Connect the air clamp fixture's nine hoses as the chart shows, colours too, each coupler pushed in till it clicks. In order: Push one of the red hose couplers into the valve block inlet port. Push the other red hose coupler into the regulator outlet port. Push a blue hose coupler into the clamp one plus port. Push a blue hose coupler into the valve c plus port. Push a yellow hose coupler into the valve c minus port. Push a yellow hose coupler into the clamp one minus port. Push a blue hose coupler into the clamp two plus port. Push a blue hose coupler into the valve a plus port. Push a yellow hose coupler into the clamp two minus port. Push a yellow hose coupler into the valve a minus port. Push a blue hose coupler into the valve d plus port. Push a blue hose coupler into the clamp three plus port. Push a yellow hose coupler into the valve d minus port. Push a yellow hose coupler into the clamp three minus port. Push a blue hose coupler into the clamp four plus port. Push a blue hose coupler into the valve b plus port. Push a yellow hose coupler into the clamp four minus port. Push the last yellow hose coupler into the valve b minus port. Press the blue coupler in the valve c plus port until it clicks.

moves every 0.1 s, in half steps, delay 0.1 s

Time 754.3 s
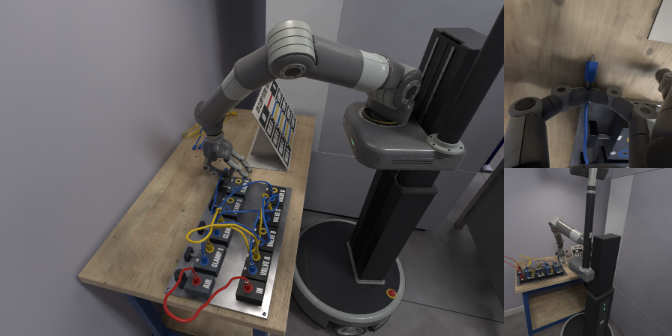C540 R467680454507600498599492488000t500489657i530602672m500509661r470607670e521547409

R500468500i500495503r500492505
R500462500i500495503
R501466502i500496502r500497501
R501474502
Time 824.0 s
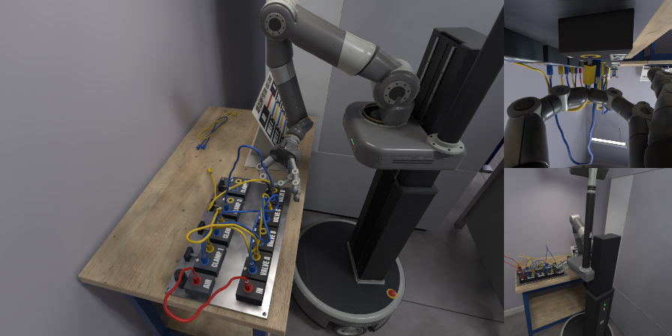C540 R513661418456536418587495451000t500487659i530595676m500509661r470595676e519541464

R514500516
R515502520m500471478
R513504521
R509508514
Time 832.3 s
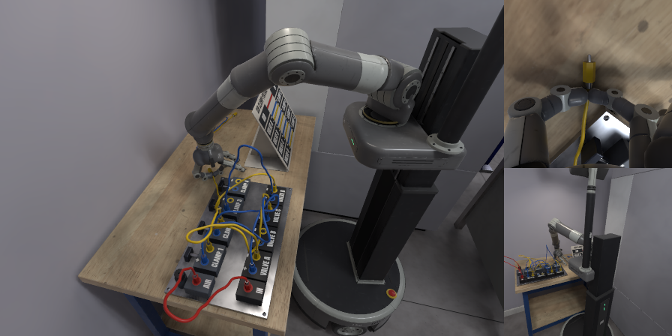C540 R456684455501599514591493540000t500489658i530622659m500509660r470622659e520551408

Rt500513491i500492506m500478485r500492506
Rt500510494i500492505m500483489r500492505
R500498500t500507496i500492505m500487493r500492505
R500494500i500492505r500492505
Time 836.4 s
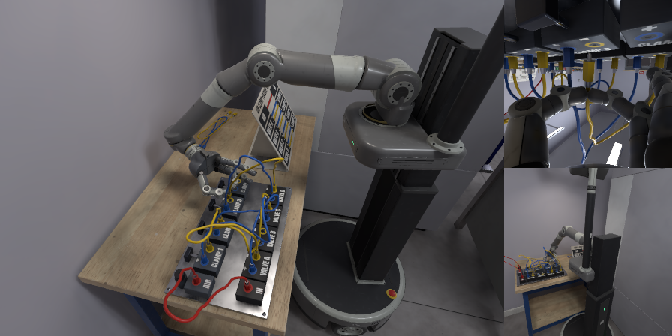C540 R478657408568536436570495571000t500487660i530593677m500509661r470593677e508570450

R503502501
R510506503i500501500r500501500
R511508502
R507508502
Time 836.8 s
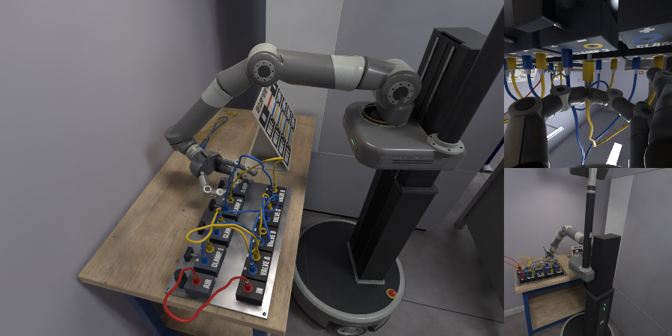C540 R479658408568536436570495571000t500487660i530594676m500509661r470594676e508569449

R503508501
R500508500
R500506500
R500506500
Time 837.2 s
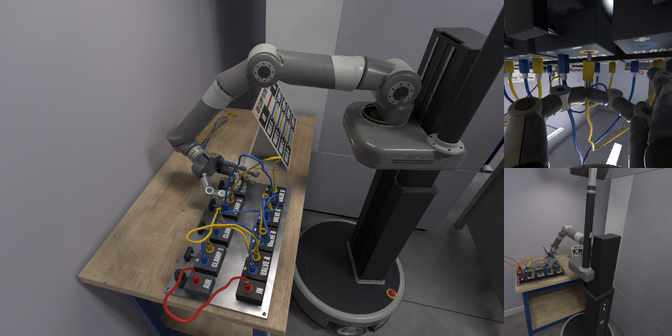C540 R480660409568536436570495571000t500487660i530594676m500509661r470594676e508570449

R499506503
R494504508
R490504514t500512492m500483489
R489506517t500513491m500480487
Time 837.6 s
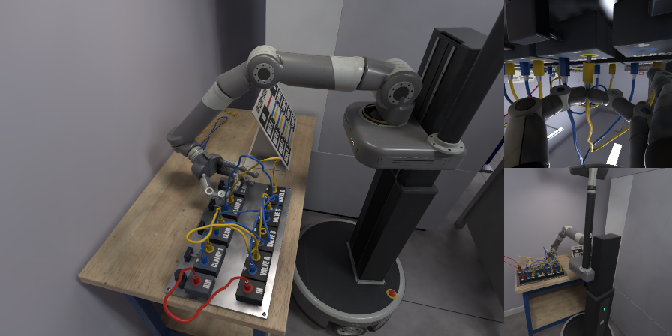C540 R479661409568536436570495571000t500487660i530594676m500509661r470594676e508571450

R492510513t500515489m500477484
R496514508t500517488m500475482
R499516503t500518487m500473480
R500518500t500519487m500472480
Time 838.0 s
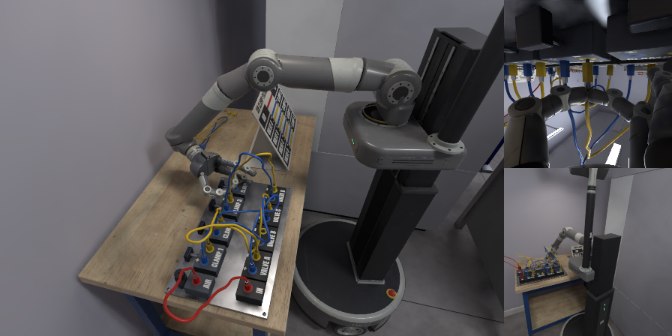C540 R478661412568536436570495571000t500488659i530594676m500509661r470594676e507574451

R502520499
hold
R503512501
hold
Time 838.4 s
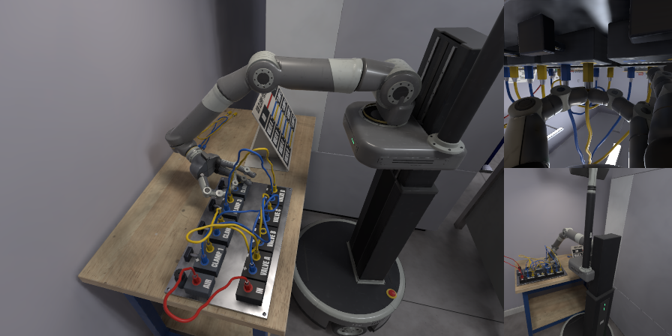C540 R477663412567536436570495571000t500488659i530594676m500509660r470594676e507575451

hold
hold
Rt500515489i500504498m500476483r500504498
Rt500504495i500516492m500491492r500516491
Rt500492500i500527483m500507499r500524485
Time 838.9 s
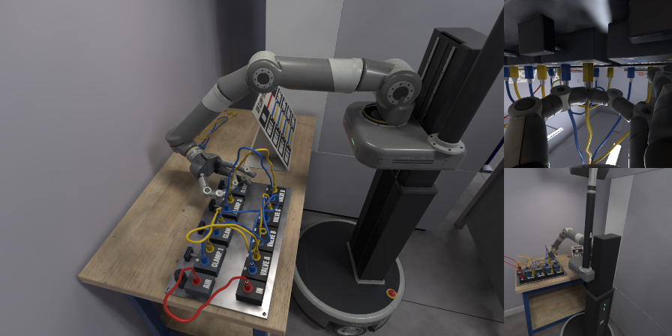C540 R477663412567537436570495571000t500488659i530596676m500509660r470596676e507575451

Rt500489499i500523485m500512500r500521487
Rt500488500i500514489m500513501r500514490
Rt500493500i500507494m500513503r500509493
Rm500510503
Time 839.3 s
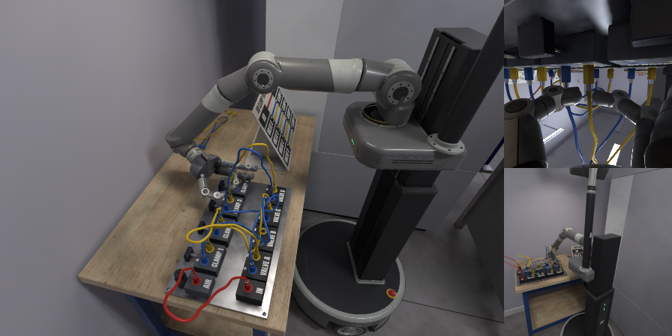C540 R478664412568537436570495571018t500478658i530622660m500519658r470621660e507576451

Rt500500501m500501501r500505496
Ri500505496m500498500r500502498
Rt500501500m500497500
Ri500502498
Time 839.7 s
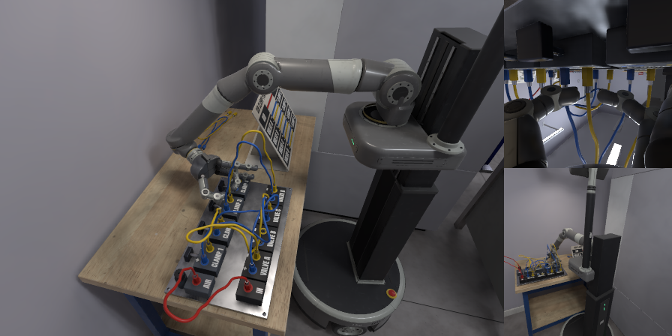C540 R478664412568536436570495571023t500476658i530623658m500522660r470623658e507576451

Rr500503497
Rr500503497
hold
hold
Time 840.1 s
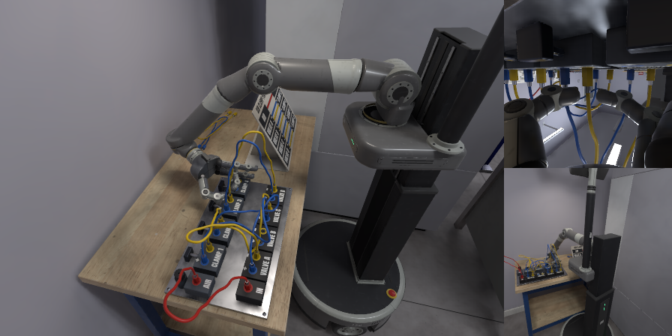C540 R478664412568536436570495571021t500477658i530624657m500521660r470622659e507576451

hold
hold
hold
hold
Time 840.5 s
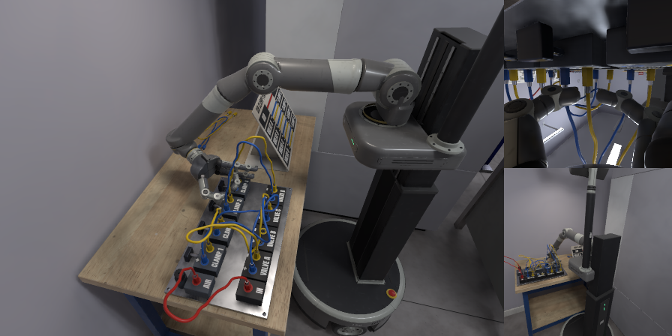C540 R478664412568536436570495571021t500477658i530624657m500521660r470622659e507576451

hold
R497498503
R491492510
R483486519
R475480526
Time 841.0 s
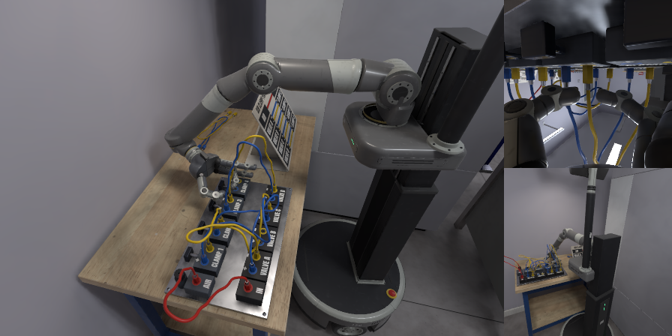C540 R476663413568536436570495571021t500477658i530624657m500521660r470622659e507577452

R466474531
R459470540
R461470552503500503500
R468474566506498506500
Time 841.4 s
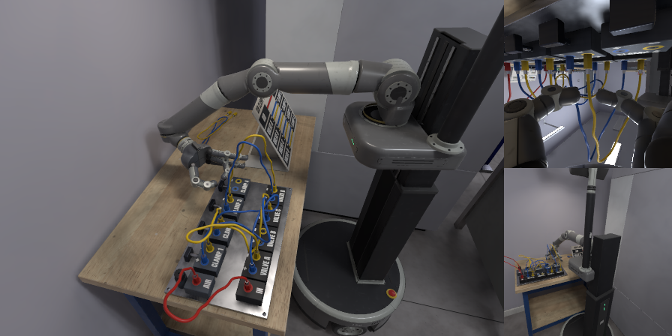C540 R468657421567537436570495571021t500477658i530624657m500521660r470622659e508583458

R477478582510496511500
R486484596516494516500
R494488606520494521500
R498490611522494522500
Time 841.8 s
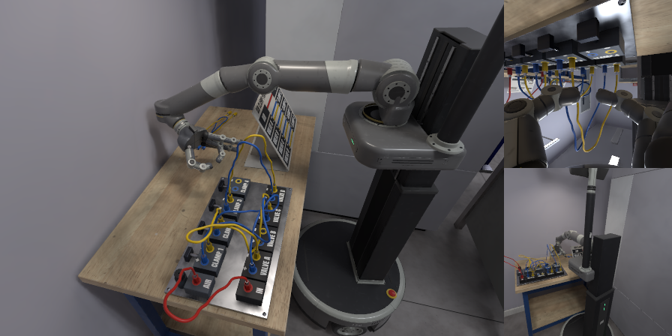C540 R463653440565550443568494573021t500477658i530624657m500521660r470622659e509583464

R497490615523494524500
R497492615523492524500
R497494613525492523500e511446509
R497494613525492523500
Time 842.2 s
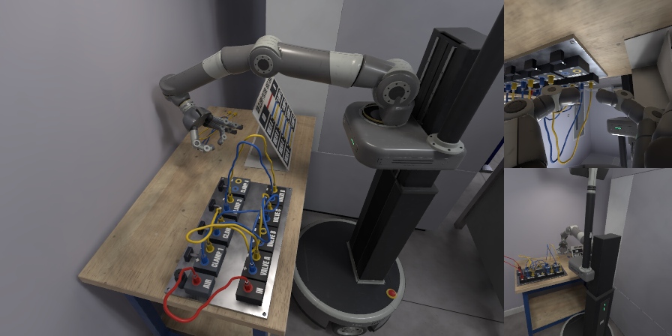C540 R463652466557569456566494575021t500477658i530624657m500521660r470622659e510569467

R497496615524492526500
R497498613524492526500
R497498613524492526500
R497498613524492526500
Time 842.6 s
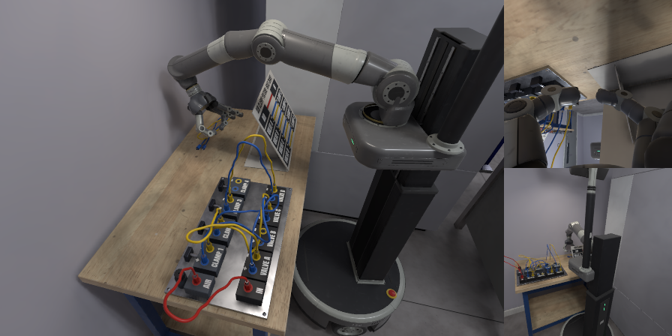C540 R462651492545585471563493577021t500477658i530624657m500521660r470622659e513560469

R499498613524494526500
R499498613524494526500
R497500613524492528500
R496504611524492528500
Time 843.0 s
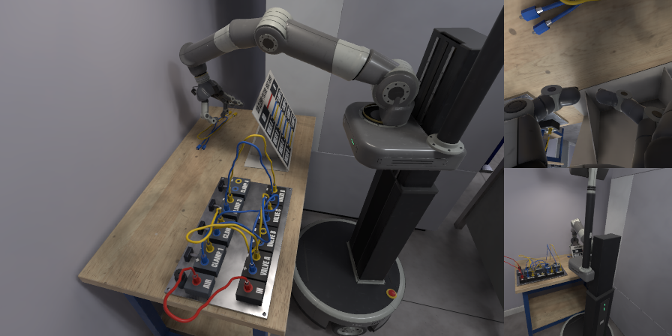C540 R461651518529595487560492579021t500477658i530624657m500521660r470622659e516552471

R498514611524492528500
R497524609522492528500e510486516
R499534606522492526500e510494524
R498542604522494526500
